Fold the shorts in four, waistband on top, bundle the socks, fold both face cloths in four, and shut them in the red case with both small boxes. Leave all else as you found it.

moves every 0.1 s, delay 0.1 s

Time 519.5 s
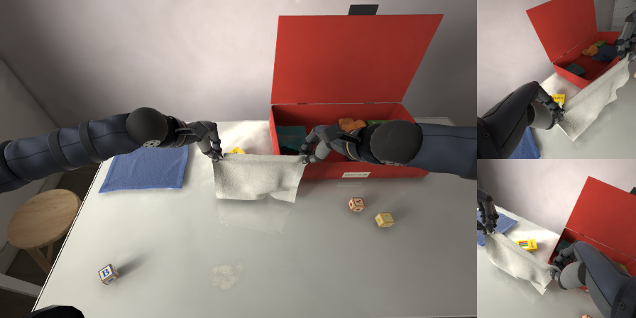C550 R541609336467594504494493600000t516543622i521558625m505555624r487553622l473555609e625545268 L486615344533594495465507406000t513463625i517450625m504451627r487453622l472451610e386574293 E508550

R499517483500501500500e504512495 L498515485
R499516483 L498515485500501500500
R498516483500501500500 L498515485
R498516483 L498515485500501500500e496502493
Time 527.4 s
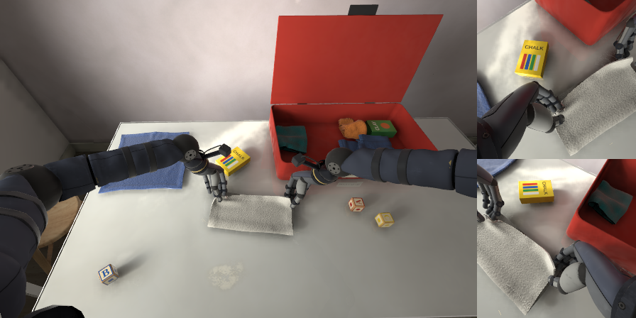C550 R541659336471585455485542590021t515529624i521565626m504564625r487565622l472567609e606564288 L486659341522581446474451417014t515468624i521439625m504438625r487439622l472438609e404588301 E508550

R501499501504500499500t500496500i500504500m500505500r500504500l500504500 L500499503t500507500i500494500m500493500r500493500l501492500
R501499503504500499500 L500499506i500496500l501495500
R500499505505500500500m500502500 L500499509501500500500
R501499506507500500500 L499499511502500500500
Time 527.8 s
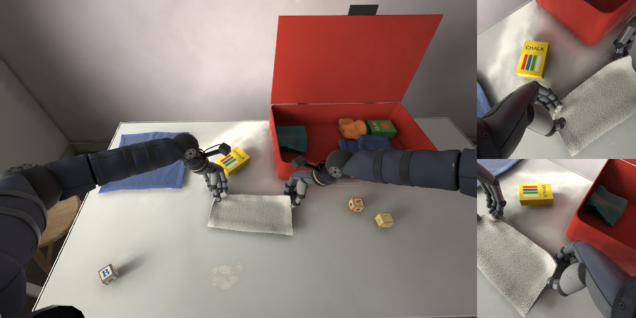C550 R541659337472587460485537592029t515525624i521569625m504569625r487569622l472571609e607563288 L485659342522581446474451417027t515474624i521432625m504432625r487432622l473429609e405588301 E508550

R501498506507500499500 L498498512504500500500
R501497506507500499500 L498497512505500500500
R500495506507500500500 L498494512506500499500
R500492505507500500500 L497491511507500499500
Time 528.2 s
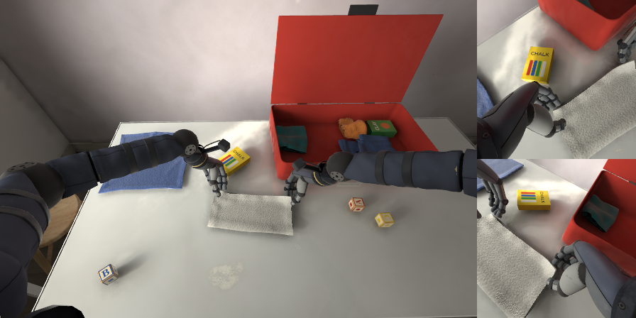C550 R542658339473591469485528595030t515524624i521569625m504569625r487570622l472571609e608562287 L485658347522584450474455414030t515475624i521431625m504430625r487431622l472428609e405588302 E508550

R498487503507500500500e506494496 L496487508508500500500
R496482500507500500500t500498500i500502500m500502500r500502500l500502500e507494495 L494482505509500500500
R494477497508500499500e511495491 L491476502510500499500
R492476495509500499500l500502500e511498490 L490474499510500499500
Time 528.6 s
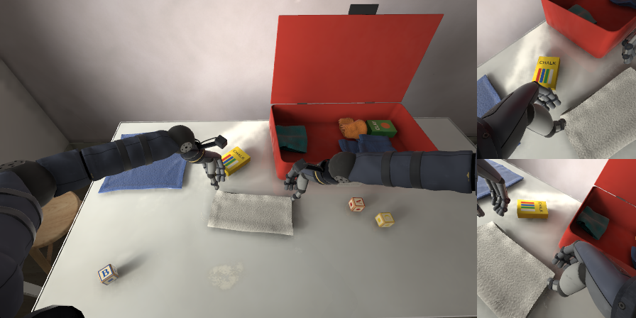C550 R541653341473594478485518597031t515524624i521570625m504570625r487570622l472572609e610560285 L483653351522589460474466410030t515475624i521431625m504430625r487431622l472428609e402585301 E508550

R494484496 L493483498507500499500
R497494498502500500500
hold
hold
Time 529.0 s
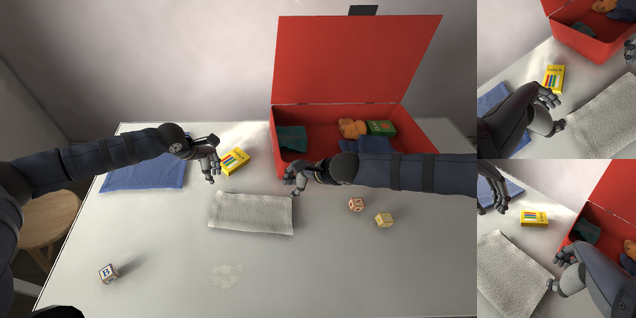C550 R539647340474596486485510598034t515523624i521571625m504571625r487572622l472574609e613559283 L480646351523592469473476407030t515475624i521431625m504430625r487431622l472428609e396583299 E508550

hold
hold
R500500499 L500500499
hold
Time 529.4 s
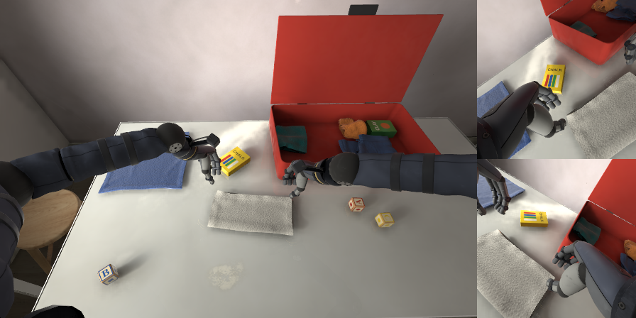C550 R539647340474596486485510598034t515523624i521571625m504571625r487572622l472574609e613560282 L480646351523592469473475407030t515475624i521431625m504430625r487431622l472428609e396583298 E508550

R500501499
R500500499 L500500499
hold
hold
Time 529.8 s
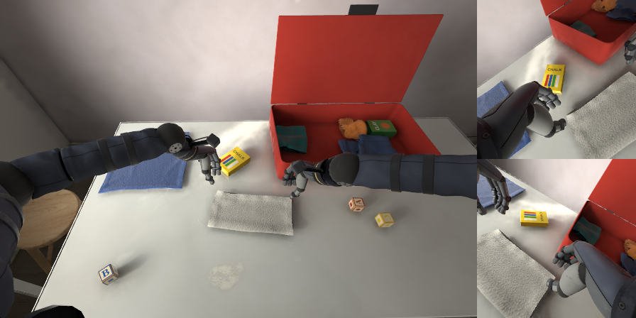C550 R539647340474595486485510598034t515523624i521571625m504571625r487572622l472574609e613560282 L481646351523592469473475407030t515475624i521431625m504430625r487431622l472428609e396583298 E508550

R499500500500499500500t500491500i500508500m500508500r500509500l500508500 L499499500
R498499500500498500500t500490500i500510500m500510500r500510500 L498498499501500500500
R497498499501496499500l500507500 L497496498
R497498498501495499500l500504500 L496496497502500500500
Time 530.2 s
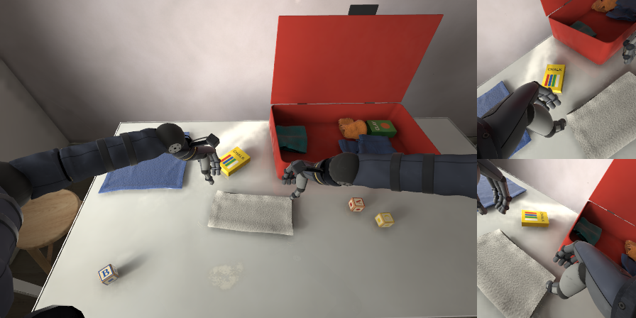C550 R538647340474595486484510598047t514516624i521578626m504578625r487578622l472580609e613559282 L480646351523592469473476407030t515475624i521431625m504430625r487431622l472428609e396582298 E508550

R496498497501493499500 L496494497503501500500
R495498498502492499500 L495494497503501500500
R493497497502491498500 L494492496503500500500
R492497497502490498500 L493491495504500500500
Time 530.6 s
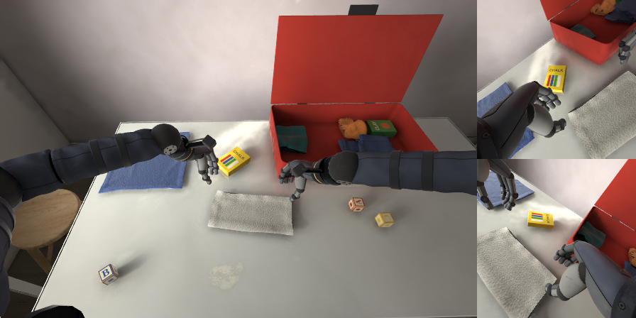C550 R537646339477596486475508596053t514513624i521581625m504581625r487581622l472584609e612558283 L478644350523593472473479406030t515475624i521431625m504430625r487431622l472428609e393581296 E508550

R492498497502489498500 L493491495504501500500
R493499496502489498500 L493491495504501500500
R493498496503489499500 L493491496504501500500e489491494
R492498496503489499500 L493490496504501499500
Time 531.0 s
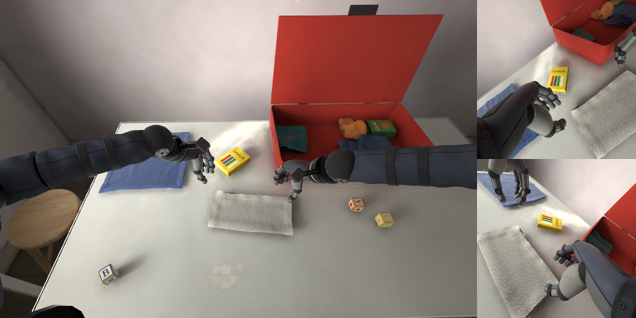C550 R534645338482597485460507592053t514513624i521581625m504581625r487581622l472584609e610555286 L475640348523595478472484405030t515475624i521431625m504430625r487431622l472428609e389579293 E508550

R492499497502489498500 L493490496504501499500
R492500497502489498500e494496505 L493490496504500500500
R492499497502489498500e495500504 L493491496504500500500
R492500495502489498500e495500504 L493491496503501500500
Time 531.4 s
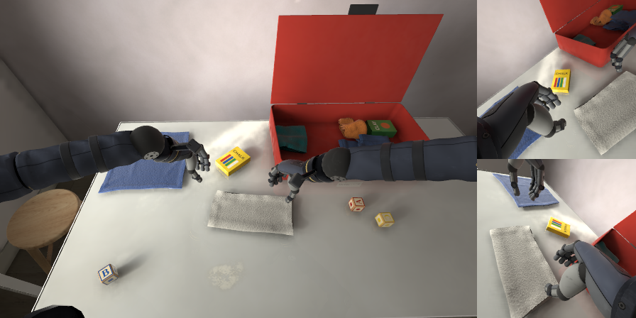C550 R531644337486598486448505585053t514513624i521581625m504581625r487581622l472584609e607552288 L473636347523596483471490405030t515475624i521431625m504430625r487431622l472428609e385576290 E508550

R492499496503489498500e495500504 L493490495503501500500
R492500496502489499500e495500504 L492490496504501500500
R491500496502489499500e496501503 L493490496505501499500
R491501496502489500500e497506502 L493490496505501499500
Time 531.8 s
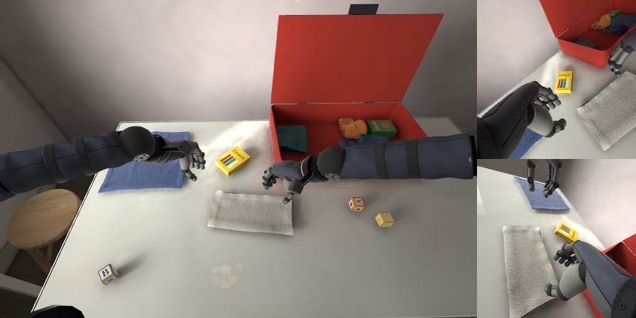C550 R527644335492599488433504574053t514513624i521581625m504581625r487581622l472584609e606552289 L469632345523597488470496405030t515475624i521431625m504430625r487431622l472428609e381574286 E508550

R491502495502489500500 L493491496505500499500
R491502495503489500500 L494491496505500499500
R490503495503489500500e497505502 L494492496505501499500
R490504495502489500500e498511501 L493491496505501499500
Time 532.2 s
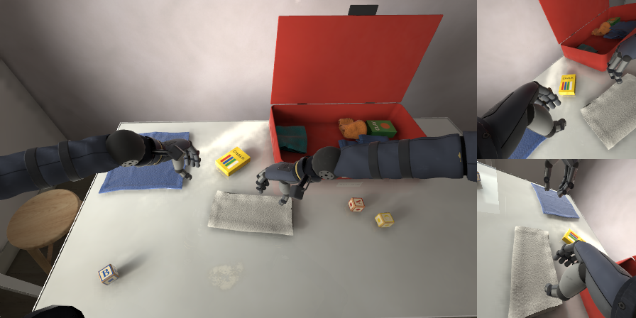C550 R524645333494599490422501562053t514513624i521581625m504581625r487581622l472584609e604553291 L466628343525597496470504405030t515475624i521431625m504430625r487431622l472428609e377572282 E508550

R490505494502489500500e498510501 L493491496505500499500
R490505495502489500500 L494491496505500500500
R491505495502489500500 L494490496505501499500
R491506495503489500500 L493490496506501499500
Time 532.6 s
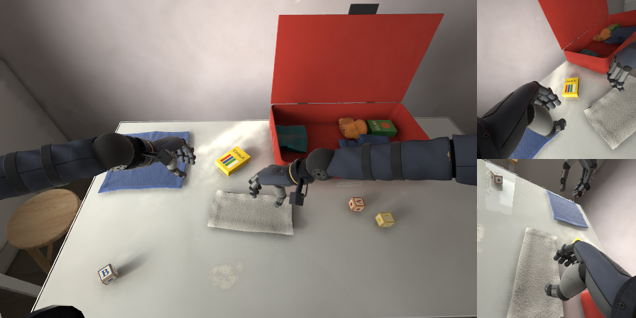C550 R519647331496600492413500549053t514513624i521581625m504581625r487581622l472584609e602557292 L464624342526597503469511406030t515475624i521431625m504430625r487431622l472428609e374569278 E508550

R491507495503489500500 L493490496506500499500
R492507496502489500500 L493490497505500499500
R493507497502489500500 L493490497505501499500
R494507497502489500500 L493489497505501499500
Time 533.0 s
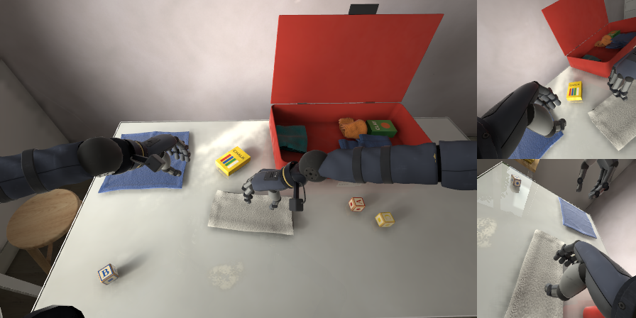C550 R516650329497600495406498534053t514513624i521581625m504581625r487581622l472584609e601562292 L461619341527596511468519407030t515475624i521431625m504430625r487431622l472428609e371566273 E508550

R495508498503489500500 L492488497505500499500
R495508499503490500500 L492487497506500499500
R496509500502492500500 L492486497508500499500
R497509500501495500500 L491485497509500498500
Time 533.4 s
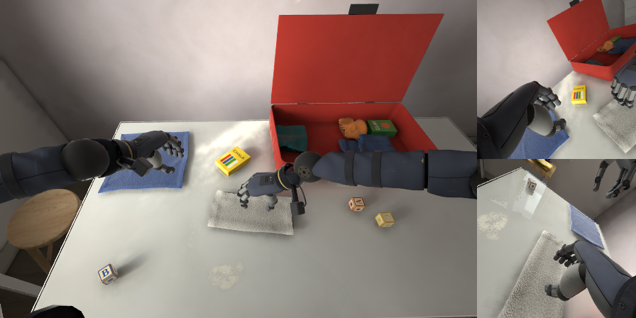C550 R513653328497600499402498518053t514513624i521581625m504581625r487581622l472584609e599568292 L457614340528594518468527409030t515475624i521431625m504430625r487431622l472428609e368563267 E508550

R499509500501497500500 L492485497509500498500
R499509500501498500500 L492485497509500498500
R499509500 L494487498507499499500
R499508500500499500500 L495490499506499499500
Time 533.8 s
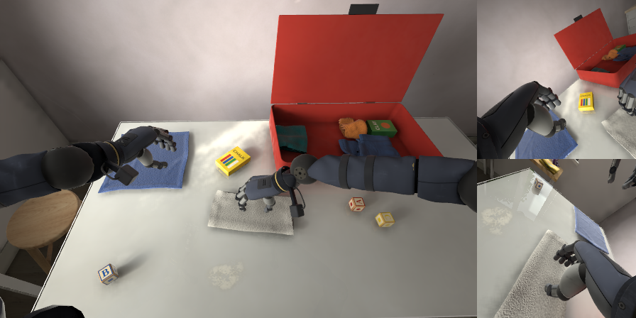C550 R512657328497600500401498512053t514513624i521581625m504581625r487581622l472584609e598572292 L454608339531590531469540414030t515475624i521431625m504430625r487431622l472428609e365558260 E508550

R500505500500498500500 L496493499505500499500
R500503500 L497495499
R500502500 L498496500501500500500
L500498500
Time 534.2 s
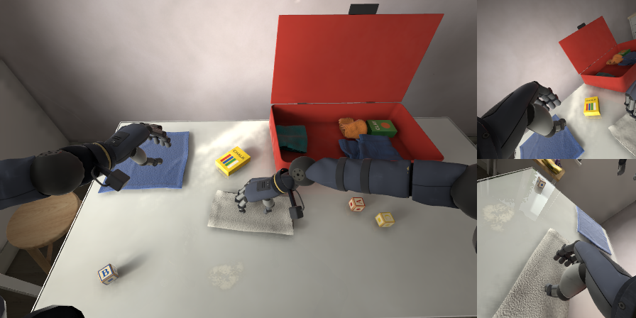C550 R512659328497600500401498511053t514513624i521581625m504581625r487581622l472584609e597575292 L452604339531587537470546416030t515475624i521431625m504430625r487431622l472428609e364555257 E508550

hold
hold
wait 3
R500499501
hold
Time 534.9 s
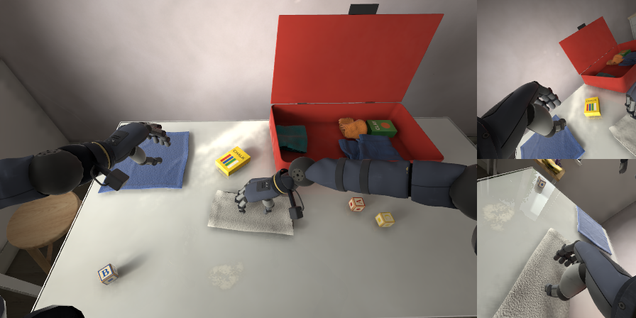C550 R512660328498600500401498511053t514513624i521581625m504581625r487581622l472584609e597575292 L452604339531587537470546417030t515475624i521431625m504430625r487431622l472428609e364555257 E508550

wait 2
R500501499
R500503499
R500505500
R500505500
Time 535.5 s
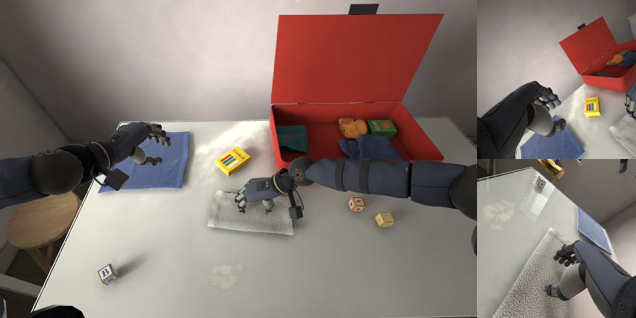C550 R512660328498600500401498511053t514513624i521581625m504581625r487581622l472584609e596575292 L452604339531587537470546417030t515475624i521431625m504430625r487431622l472428609e364555257 E508550

R500504500
R501504500
R500504500
R500505500t501499500
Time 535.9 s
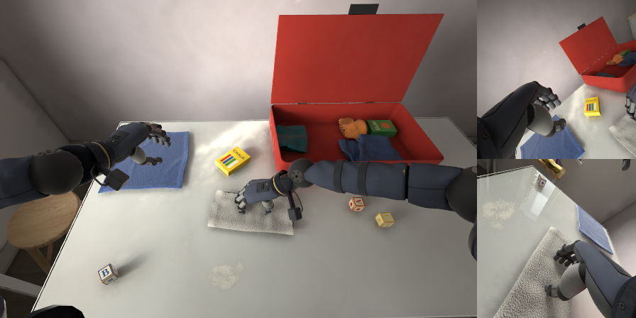C550 R512662329497600500401498511053t515513624i521581625m504581625r487581622l472584609e596576291 L452604339531587537470546417030t515475624i521431625m504430625r487431622l472428609e364555257 E508550

hold
R501504500
Rt500500501
R501505499t500500501
Rm501501501
Ri499501500
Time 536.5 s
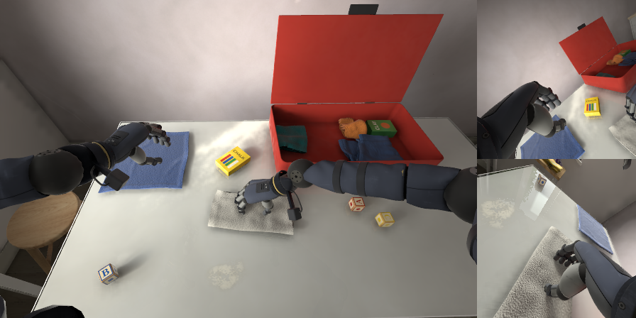C550 R512662329498600500401498511054t515512625i521581625m504581625r487581622l472584609e596577292 L452604339531587537470546417030t515475624i521431625m504430625r487431622l472428609e364555257 E508550

R501504499t500504500i500498500m500499500r500494500l500494500
Rt501514498i500493499m500496499
R501505499t501523496i500488499m500494499l500495500
Rt501522496i500488499m500493499r500497500l500496500
Ri500490499m500493500r500495500l500494500
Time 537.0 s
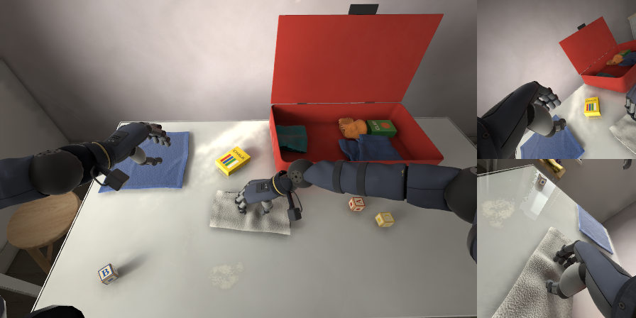C550 R512662329498600500401498511038t516524623i521575625m504578624r487576622l472578609e596577292 L452604339531587537470546417030t515475624i521431625m504430625r487431622l472428609e364555257 E508550

R501504499t500503500m500495500r500493500l500493500
R501504500500500500500t500497502i500497500m500496501r500493500l500493500
Rt500495502r500494500l500495500
R502505499t499495502m500498501r500496500l500496500
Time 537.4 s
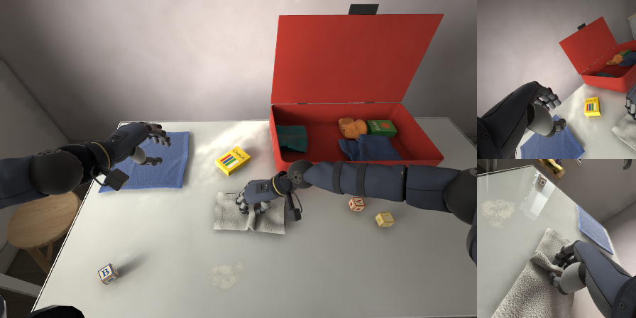C550 R512663329497600500401497511020t516534622i521567624m504571624r487569622l472571609e596578291 L452604339531587537470546417030t515475624i521431625m504430625r487431622l472428609e364555257 E508550

Rt499495501r500497500l500497500
Rt499495501i500501500r500499500l500499500
Rt499492502i500503501m500502501r500503500l500504500
Rt499489502i500506501m500504501r500508500l500508500
Rt500488502i500507501m500505501r500509500l500509500
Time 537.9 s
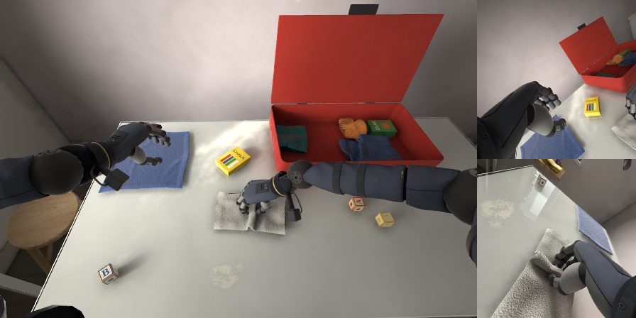C550 R512663329497600501401497511022t515531623i521567624m504569625r487566622l472568609e596578291 L452604339531587537470546417030t515475624i521431625m504430625r487431622l472428609e364555257 E508550

R502505500t500488501i500507500m500505500
Rt500489501i500506500m500505500
R502505499t500490501
R502504499t500491501i500503501
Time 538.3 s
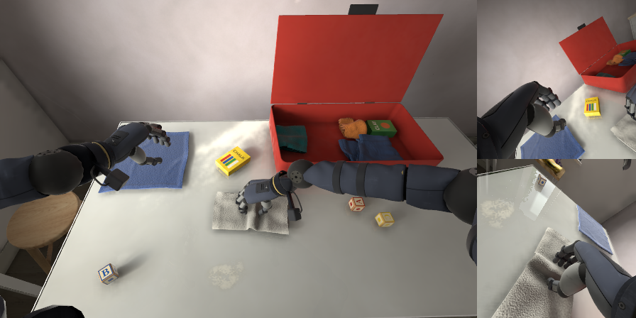C550 R512662329497600500401497511036t515523624i521574625m504574625r487574622l472576609e596577292 L452604339531587537470546417030t515475624i521431625m504430625r487431622l472428609e364555257 E508550

Rt500502500i500500501m500501500r500496500l500496500
R502505499t501514498i500494500m500497500
Rt502524495i500489498m500494499
Rt502525493i500487497m500493499
